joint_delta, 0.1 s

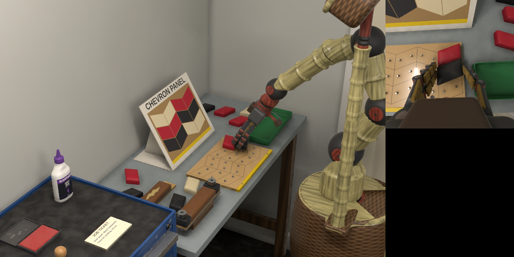R joints 6 -28 38 124 15 18 -22, 460 -22 59, 47 3 -88, 6 -100 0, 73. Torso joints 24. Camera -486 1854 1268, 47 -74 -49, -85 -53 0

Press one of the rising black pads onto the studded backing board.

R499503517499517480483489
